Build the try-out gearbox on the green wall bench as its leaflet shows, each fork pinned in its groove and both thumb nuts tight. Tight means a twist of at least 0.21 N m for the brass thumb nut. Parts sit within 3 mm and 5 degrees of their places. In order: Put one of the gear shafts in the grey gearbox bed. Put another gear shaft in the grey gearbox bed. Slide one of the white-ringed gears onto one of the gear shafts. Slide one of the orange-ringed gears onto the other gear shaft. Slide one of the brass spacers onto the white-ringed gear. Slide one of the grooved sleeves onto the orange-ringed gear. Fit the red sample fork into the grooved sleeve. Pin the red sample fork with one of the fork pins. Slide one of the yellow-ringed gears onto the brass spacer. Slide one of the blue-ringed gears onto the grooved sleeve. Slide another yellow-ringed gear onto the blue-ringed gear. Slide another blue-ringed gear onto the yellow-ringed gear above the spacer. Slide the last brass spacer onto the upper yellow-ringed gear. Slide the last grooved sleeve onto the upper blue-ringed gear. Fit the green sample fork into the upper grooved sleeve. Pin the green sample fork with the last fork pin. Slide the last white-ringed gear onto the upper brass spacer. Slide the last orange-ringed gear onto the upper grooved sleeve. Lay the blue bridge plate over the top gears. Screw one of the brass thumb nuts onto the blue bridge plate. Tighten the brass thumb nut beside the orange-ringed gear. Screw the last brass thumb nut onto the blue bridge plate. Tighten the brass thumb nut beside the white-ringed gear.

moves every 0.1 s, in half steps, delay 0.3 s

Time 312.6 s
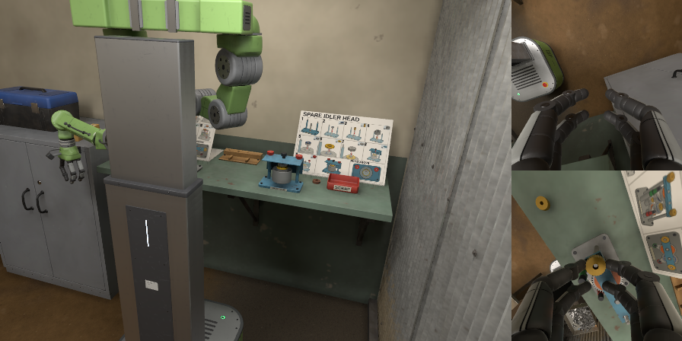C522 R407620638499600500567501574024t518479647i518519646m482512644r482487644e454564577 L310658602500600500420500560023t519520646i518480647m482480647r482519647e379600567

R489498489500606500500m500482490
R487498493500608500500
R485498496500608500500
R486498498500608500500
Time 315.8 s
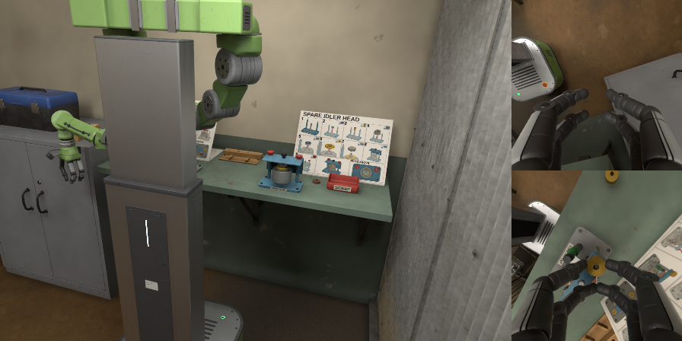C522 R408620641499600500479500598022t519481646i518519646m482505641r482494641e452581582 L310658602500600500420500560023t519520646i518480647m482480647r482519647e379600567

Rt499523489i501467483
Ri501467483
Rt499518493i501474488m500486493r500514493
Rt500506498i500491497m500495498r500505498
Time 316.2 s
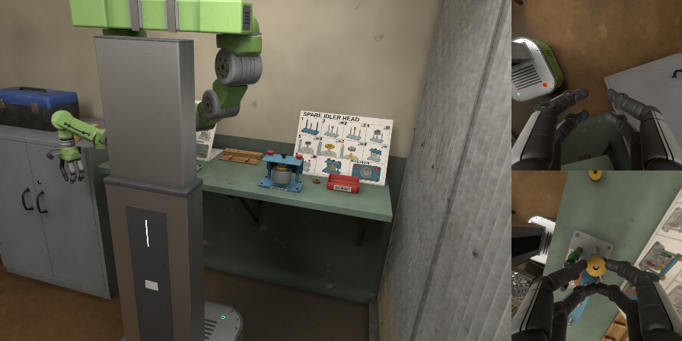C522 R408620641499600500488500599022t518481646i518519646m482505641r482494641e452581582 L310658602500600500420500560023t519520646i518480647m482480647r482519647e379600567

Rt501500500i500501500m500501500r500499500
R506496499t501499500i500501500m500501500r500499500
Rt500499500i500502500m500501500r500498500
Rt500499500i500502500m500502500r500498500
Rt500495499i500505500m500508501r500492501
Rt499494499i500506500m500514503r500487503
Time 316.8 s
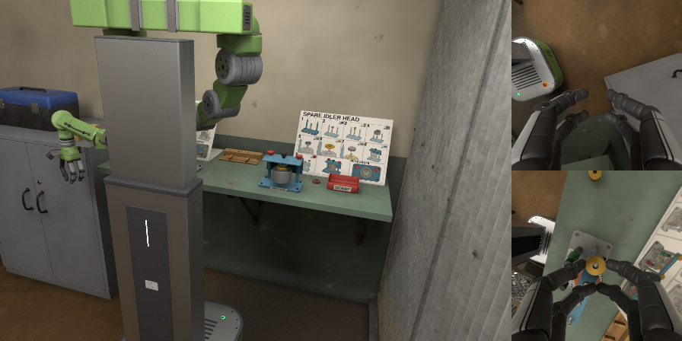C522 R408620641499600500488500599027t519477647i518521646m482507642r482492642e452581582 L310658602500600500420500560023t519520646i518480647m482480647r482519647e379600567

Ri500504501m500515504r500486504
Rt499500500i500502500m500512503r500489503
Rm500508502r500493502
hold
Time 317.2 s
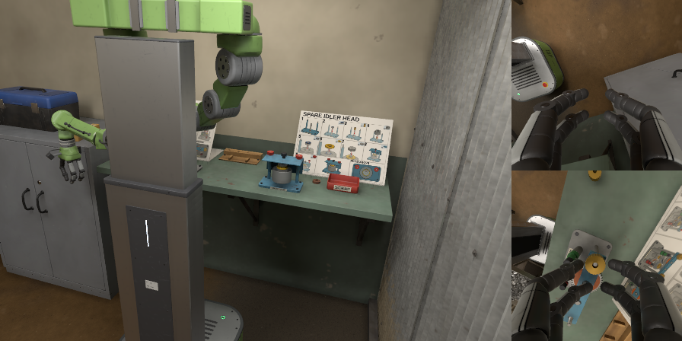C522 R408620642499600500488500599038t518472646i518526646m482518644r482481644e452581582 L310658602500600500420500560023t519520646i518480647m482480647r482519647e379600567

hold
R498498504502454500500
R497498510502408498500r500499500
R493498511500392500500
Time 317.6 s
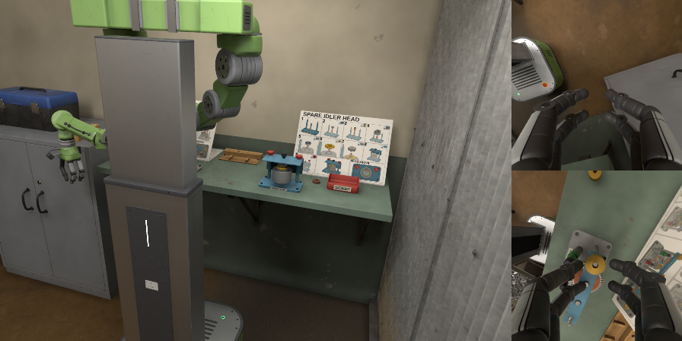C522 R408620641499600500488500599037t518473646i518526646m482525646r482475646e452581582 L310658602500600500420500560023t519520646i518480647m482480647r482519647e379600567

R491498509500390500500
R489496507502390500500
R486498504500390500500
R484498502500390500500
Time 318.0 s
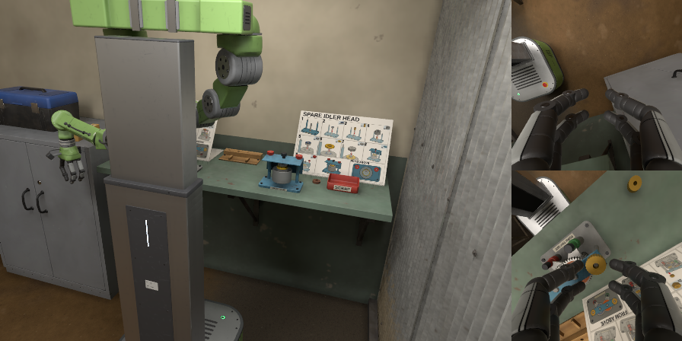C522 R407620644500600500430500572037t518474646i518526646m482526646r482474646e451578584 L310658602500600500420500560023t519520646i518480647m482480647r482519647e379600567

R484498498500390502500
R485498494500390502500
R487498491502390500500
R488498487502390500500
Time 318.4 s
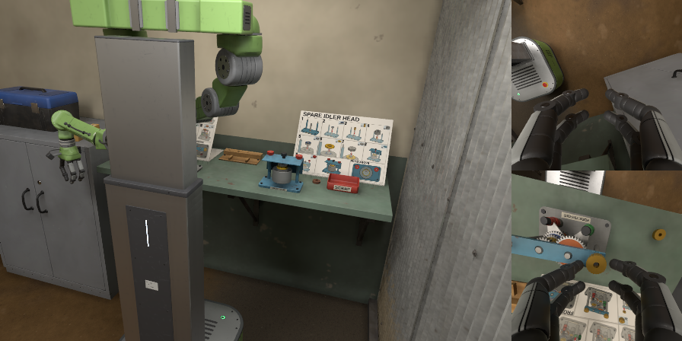C522 R403620645500600499401500485037t518474646i518526646m482526646r482474646e449573585 L310658602500600500420500560023t519520646i518480647m482480647r482519647e379600567

R490498485502390500500
R494498483500390500500
R496496480500390500500
R500498480500390500500
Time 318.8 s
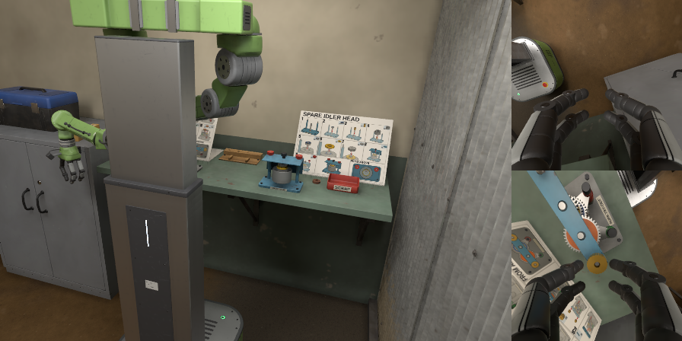C522 R400620644500600500436500423037t518474646i518526646m482526646r482474646e448572584 L310658602500600500420500560023t519520646i518480647m482480647r482519647e379600567

R504500481500390500500
R506498481500390500500
R510498483500390500500
R512498484500390500500
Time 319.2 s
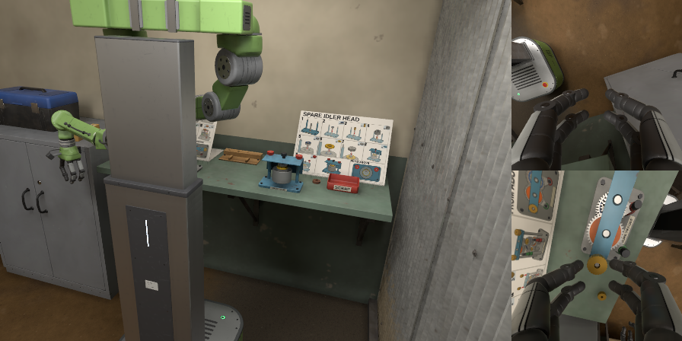C522 R399620640500600500525500403037t518474646i518526646m482526646r482474646e448571581 L310658602500600500420500560023t519520646i518480647m482480647r482519647e379600567

R515500488500390500500
R517500490500390500500
R519498494500390500500
R518498498500390500500
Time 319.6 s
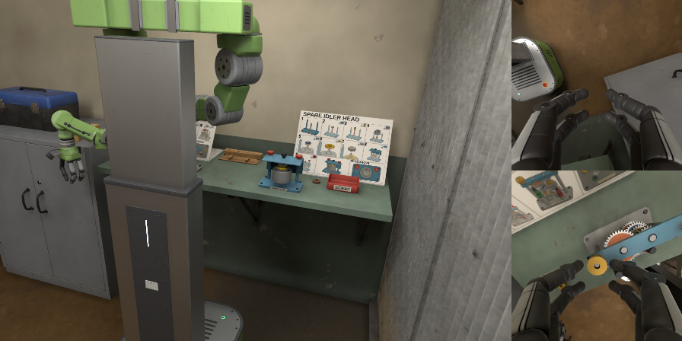C522 R402620637500600500588500453037t518474646i518526646m482526646r482474646e450570578 L310658602500600500420500560023t519520646i518480647m482480647r482519647e379600567

R518498500500390500500
R516498502500390500500
R515498504500398500500t500502500i500498500m500498500r500502500
R511498505502436500500t500507500i500492500m500496500r500507500
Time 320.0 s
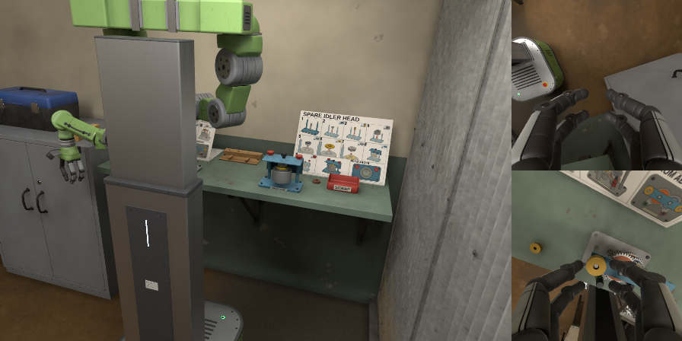C522 R405620637500600500594500534037t518474646i518526646m482526646r482474646e453568577 L310658602500600500420500560023t519520646i518480647m482480647r482519647e379600567

R504496500500478500500t500509500i500490500r500509500
R500498498t500504500i500496500m500496500r500504500
Rt500498500m500496500r500504500e500468498
R502500498i500501500m500496501
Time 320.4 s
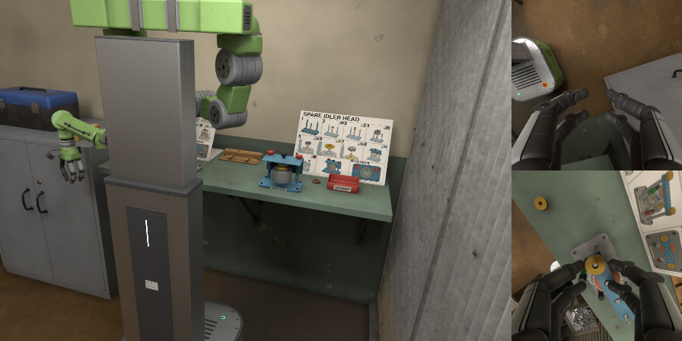C522 R407620638500600500567500574030t518477646i518523646m482524646r482477646e454566577 L310658602500600500420500560023t519520646i518480647m482480647r482519647e379600567

Rm500496500e502480496
Rt500510497i500487496m500489496r500511496
R502498496500508500500t500517495i500478492m500481492r500519492
R495498493502544500500t500523491i500470485m500474486r500527486
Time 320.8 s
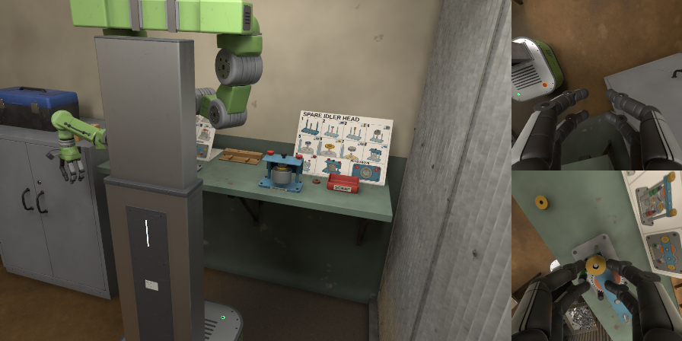C522 R407620638500600500567500574029t518476647i518521647m482519647r482482646e454563577 L310658602500600500420500560023t519520646i518480647m482480647r482519647e379600567

R491498491502584500500t500525489i500467483m500477487r500524487
R487498491500604502500t501526489i500465482m500480489r500520489e492508501
R485496494500608502500e490506503
R486496498500606500500
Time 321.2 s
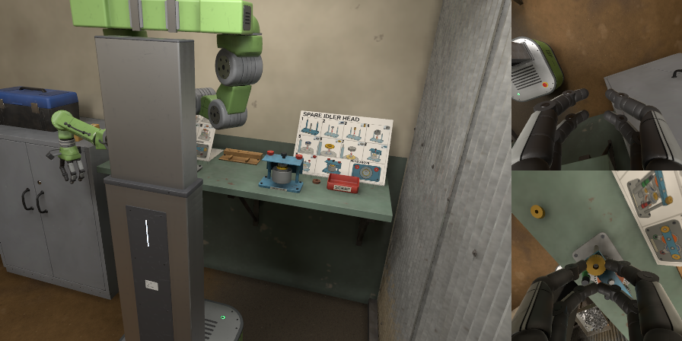C522 R406620637500600500587500549022t518480646i518518646m482506641r482496641e454564576 L310658602500600500420500560023t519520646i518480647m482480647r482519647e379600567

R484496502500606500500i500464481
R486496504500608500500
R489498507500608500500
R489498509500606500500
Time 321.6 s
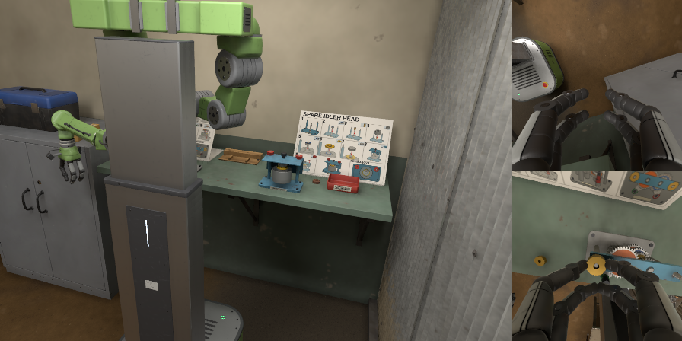C522 R403620636500600500598500480022t519481646i518519646m482506642r482496641e452566577 L310658602500600500420500560023t519520646i518480647m482480647r482519647e379600567

R491496511502606500500
R495496513502608500500
R498496514500608500500
R502496516500606500500
